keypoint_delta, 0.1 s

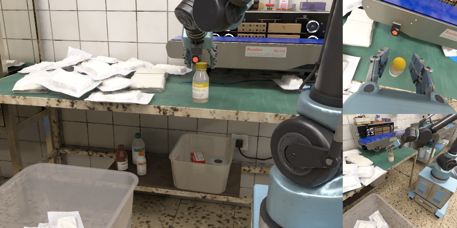R 97 205 1142, 15 65 74, 98 -1 -19, 65. Camera 828, 0 33 94, 100 0 0

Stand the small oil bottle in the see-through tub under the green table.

R498515486502472520502472521
